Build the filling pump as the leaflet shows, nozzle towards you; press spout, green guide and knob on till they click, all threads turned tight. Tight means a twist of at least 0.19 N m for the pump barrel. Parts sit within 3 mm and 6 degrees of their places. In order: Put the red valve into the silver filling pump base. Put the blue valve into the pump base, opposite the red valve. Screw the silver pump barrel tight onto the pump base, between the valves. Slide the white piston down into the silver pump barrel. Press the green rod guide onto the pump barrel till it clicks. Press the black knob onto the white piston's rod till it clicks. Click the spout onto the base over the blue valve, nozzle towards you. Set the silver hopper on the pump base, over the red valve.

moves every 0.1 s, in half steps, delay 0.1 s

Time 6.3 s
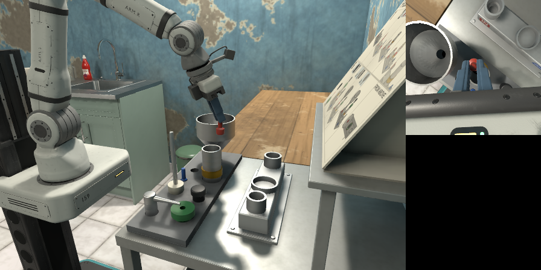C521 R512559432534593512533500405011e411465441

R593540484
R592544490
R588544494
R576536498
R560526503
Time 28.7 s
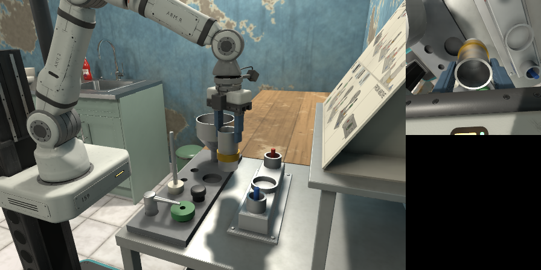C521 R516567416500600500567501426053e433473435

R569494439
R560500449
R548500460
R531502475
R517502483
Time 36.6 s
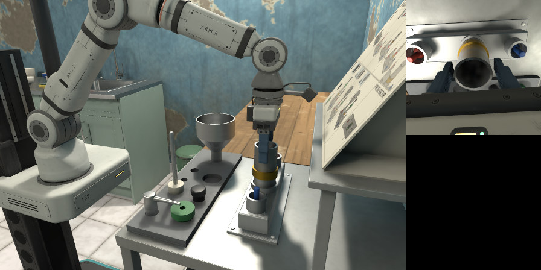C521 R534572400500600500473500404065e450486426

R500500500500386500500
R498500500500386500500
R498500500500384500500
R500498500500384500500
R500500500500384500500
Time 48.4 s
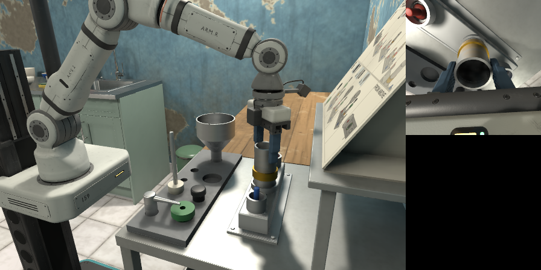C521 R534573400500600500522500402054e450486426

R500500500500616500500
R500500500500616500500
R500500500500616500500
R500500500500616500500
R500500500500616500500
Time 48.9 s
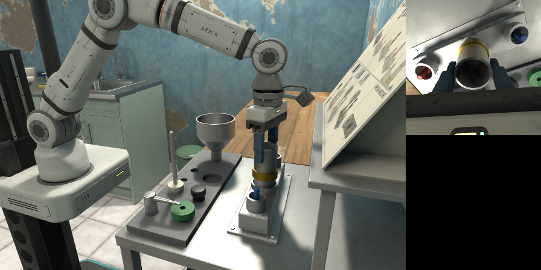C521 R534573400500600500427500432054e450486426

R500500498500616500500
R500500498500616500500
R500500498500616500500
R500500498500616500500
R500500498500616500500
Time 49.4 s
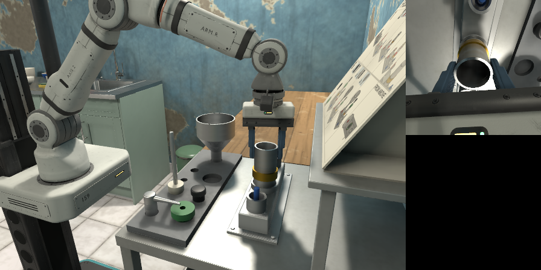C521 R534573400500600500404500529054e450486426

R500500498500616500500
R498500500500616500500
R498500500500616500500
R498500500500608500500
R498500500500570500500
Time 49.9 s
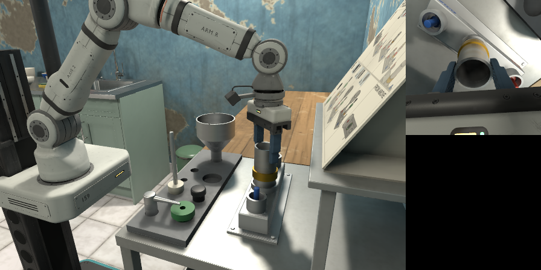C521 R534573400500600500476500597054e450486426

hold
hold
hold
R498500500500500500511
hold
hold
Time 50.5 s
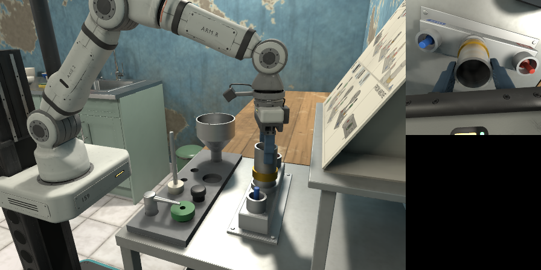C521 R534573400500600500507500600054e450486426

hold
hold
hold
R500500500500474500500
R500500500500430500500
R500500500500398500500
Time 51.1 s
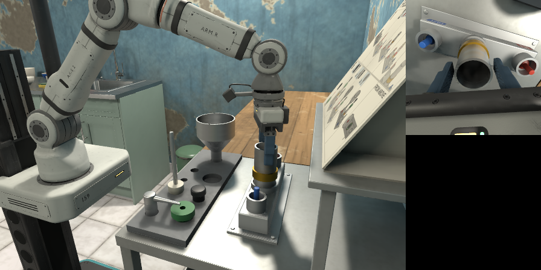C521 R534573400500600500501500600065e450486426

R500498500500386500500
R500498500500384500500
R500498500500384500500
R500500500500384502500
R500500500500384502500
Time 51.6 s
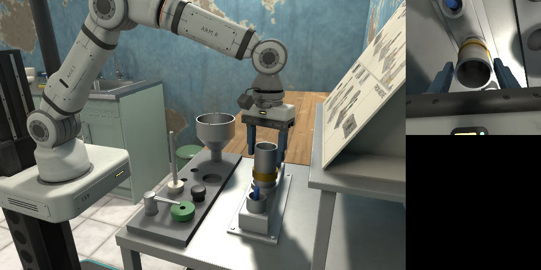C521 R534573400500600500417500556065e450486426

R500500500500384500500
R498500500500384500500
R498500500500384500500
R500500500500384500500
R500500500500384500500
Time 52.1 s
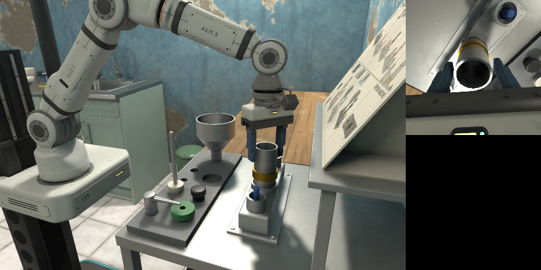C521 R534573400500600500410500457065e450487426

R500498500500384500500
R500498500500386502500
R500500500500386502500
R500500500500384500500
R498500500500384500500
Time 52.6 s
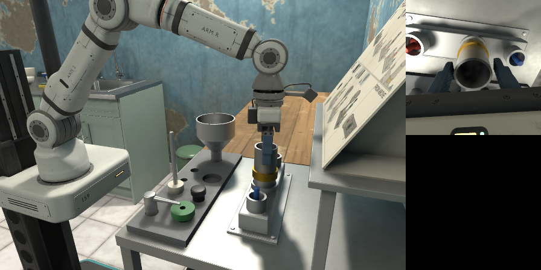C521 R534573400500600500491500400065e450487426

R498498500500384500500
R500500500500384500500
R500500500500384500500
R500500500500384500500
R500498500500384500500
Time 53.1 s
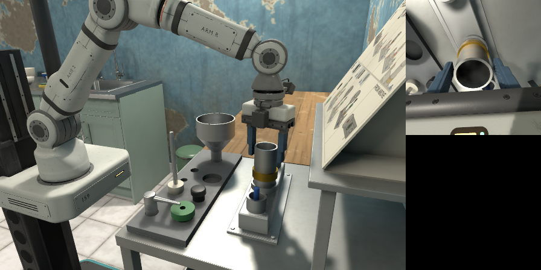C521 R534573400500600500582500442065e450487426

R500498500500384500500
R500500500500384500500
R500500500500384500500
R500500500500384500500
R498500500500384500500
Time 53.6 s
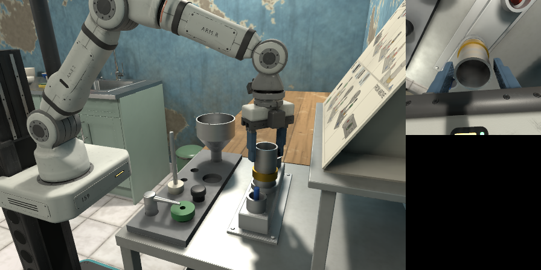C521 R534573400500600500591500541065e450487426

R498500502500410500500
R500498500500454500500
R500498500
hold
R500500500500500500484
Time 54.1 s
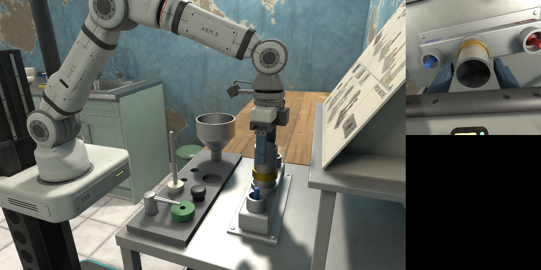C521 R534573400500600500550500587065e450487426

hold
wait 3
R498500500500500500493
hold
hold
R498500500500546500500
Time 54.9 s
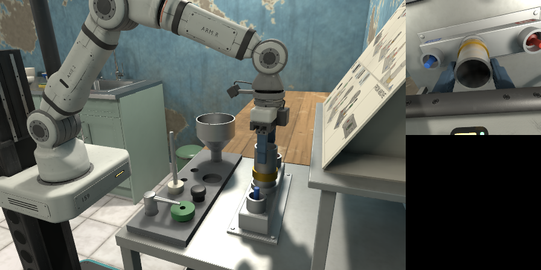C521 R534573400500600500550500587054e450487426

R498500500500592500500
R498500500500612500500
R500500500500612500500
R500500500500612500500
R500500500500614500500
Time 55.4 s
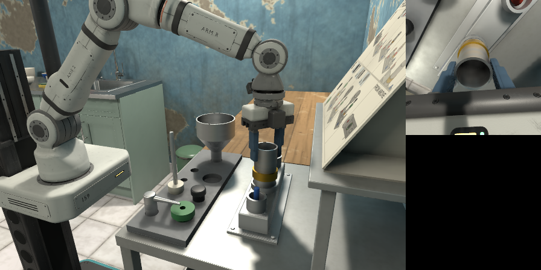C521 R534573400500600500597500523054e450487426

R500500500500614500500
R500500500500614500500
R500500500500612500500
R500500500500612500500
R500500500500614500500
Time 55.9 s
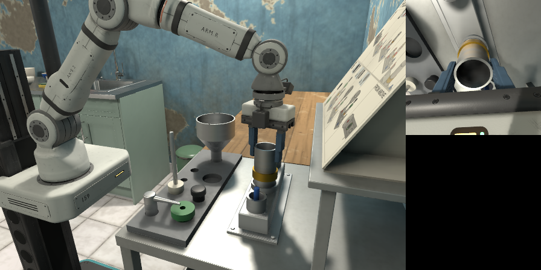C521 R534573400500600500571500430054e450487426

R500500500500614500500
R500500500500614500500
R500500500500610500500
R500500500500598500500
R500500500500584500500
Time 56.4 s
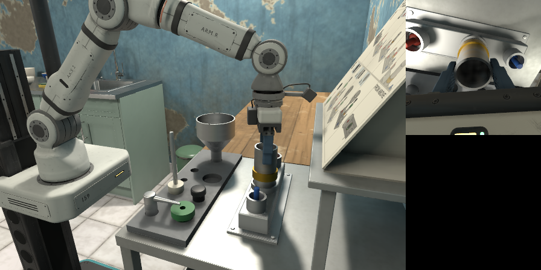C521 R534573400500600500479500402054e450487426

R500500500500566500500
R500500500500550500500
R500500500500536500500
R500500500500526500500
R500500500500516500500
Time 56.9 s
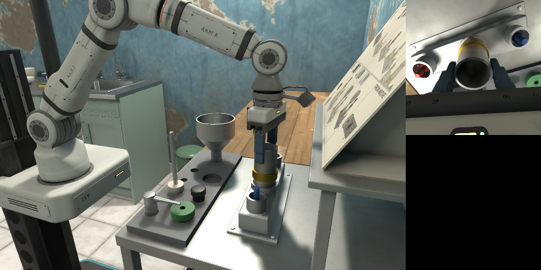C521 R534573400500600500437500422054e450487426

hold
hold
R500500500500504500515
hold
hold
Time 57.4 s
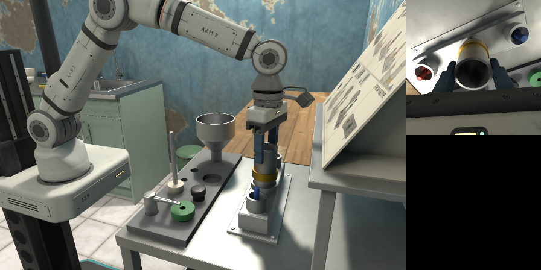C521 R534573400500600500434500425055e450487426

hold
hold
R500500500500500500500
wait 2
R481492513500498500500
R461484528500494500500
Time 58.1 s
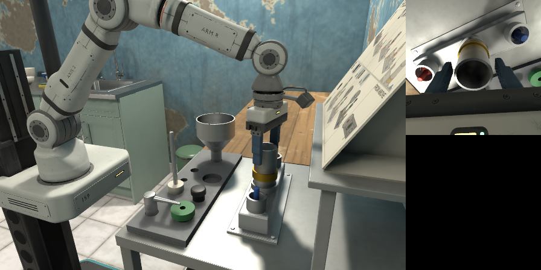C521 R534573400500600500433500426069e450487426

R436472539500490500500
R418466542500486500463
R406460536500484500500
R401456529500480502500
R401456521500480502500
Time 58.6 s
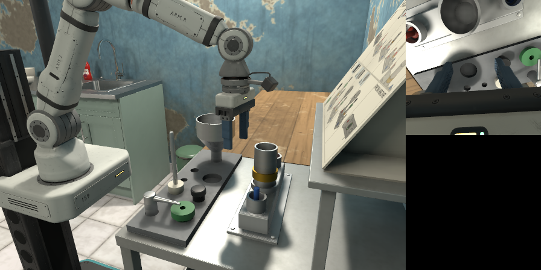C521 R515566410501600500442500419064e434475432

R401456515500480502500
R398454509500482500500
R400456503500482502500
R406460498500486502500
R416466496500490502500
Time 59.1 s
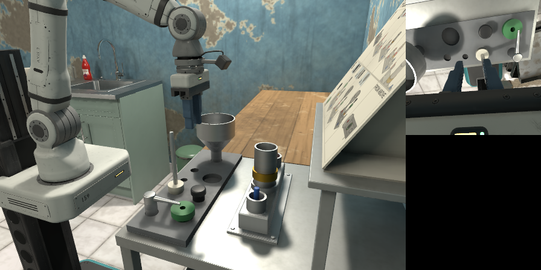C521 R489555412500600500457500410032e409464439

R438478497
R460490496
R484498499
hold
R500498500
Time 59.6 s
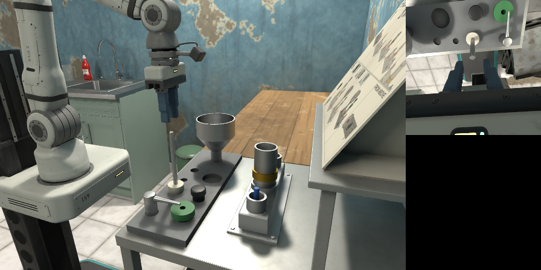C521 R477551412500600500459500409032e395462442

hold
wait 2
R500520500
R502540500
R502556500
R502560500
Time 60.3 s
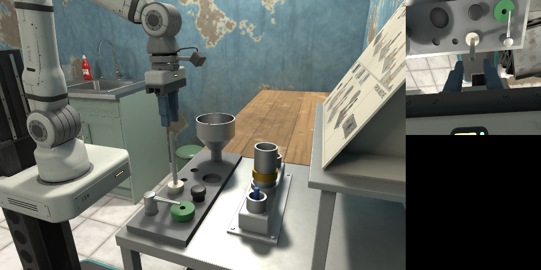C521 R477555412500600500459500409032e397462442

R498556502
R498546502
R500530500
R500518500
R500508500
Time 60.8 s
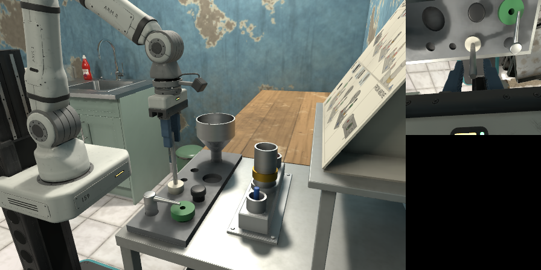C521 R477568412500600500459500409032e402463440

hold
hold
hold
R500500500500498500468
hold
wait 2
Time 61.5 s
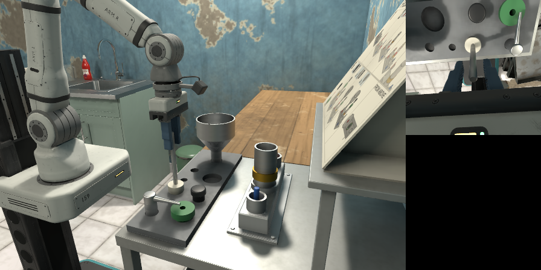C521 R477569412500600500460500408028e403463440

hold
hold
hold
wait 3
R502474498
R510446498
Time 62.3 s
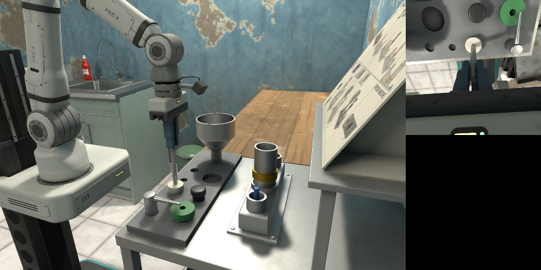C521 R477569412500600500460500408011e403463440

R528420495
R548408490
R567410487
R581418484
R589428482
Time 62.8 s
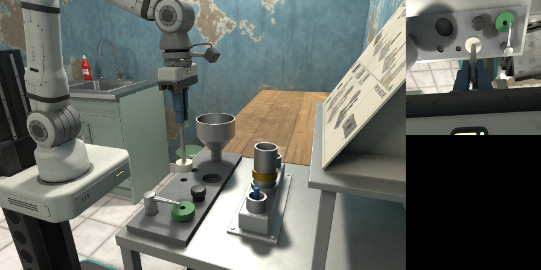C521 R486549410500600500460500408011e404463440

R595436479
R599444479
R603452479
R605462479
R603472479
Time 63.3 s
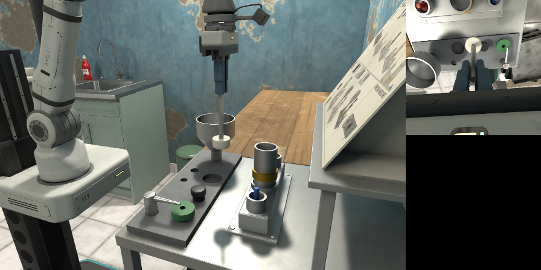C521 R511533405499600500460500408011e424469433

R593486482
R577498484
R552504490
R530504495
R512502497
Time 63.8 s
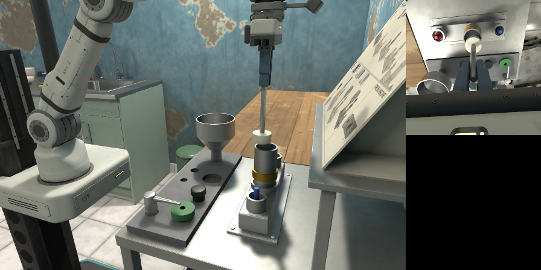C521 R533530401499600500460500408011e445482428

hold
hold
hold
R500500500
R500504500
R498508498
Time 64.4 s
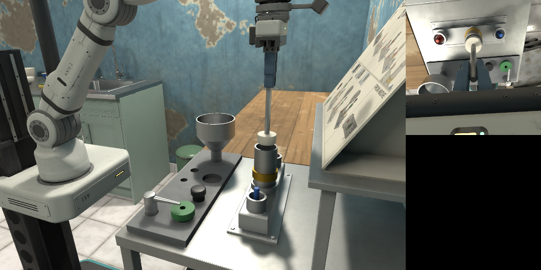C521 R535530400500600500460500408011e447484427

R498510498
R498510500
R500510500
R500510500
R498510500
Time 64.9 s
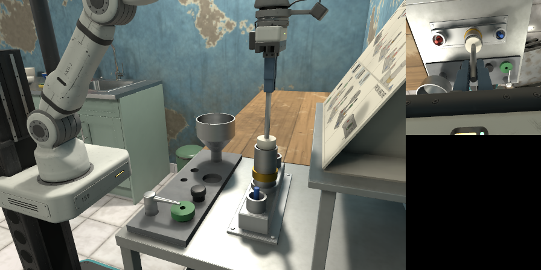C521 R534533400500600500460500408011e447483427

R498510500
hold
hold
hold
R500514500
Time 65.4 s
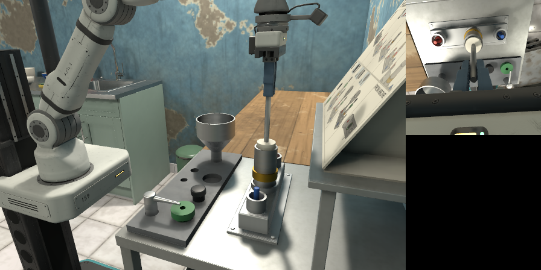C521 R534535400500600500460500408011e446483427

R500532500
R500548500
R498552500
R498554500
R498556500
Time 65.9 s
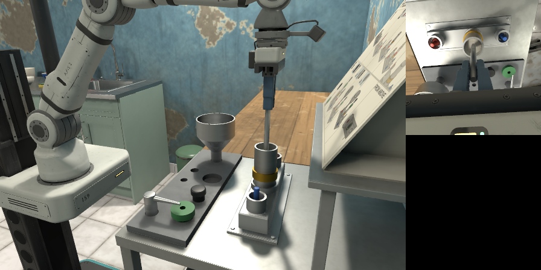C521 R534544400500600500460500408011e446483427

R500554500
R500550500
R498542500
R498534500
R500522500
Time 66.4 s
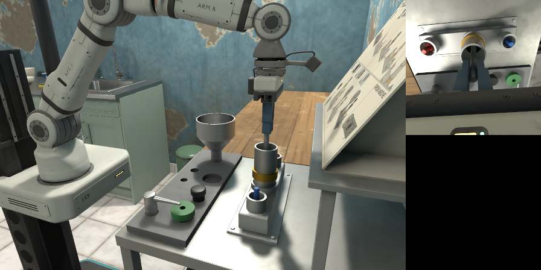C521 R534558400500600500460500408011e447484427

R500512500
R500506500
hold
hold
R500500500
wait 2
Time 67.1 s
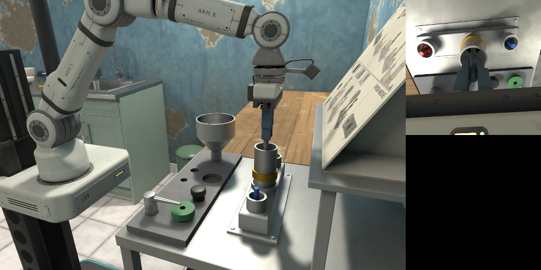C521 R534560400500600500460500408011e448484427

R500500500
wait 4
R500500500500500500520
hold
hold
hold
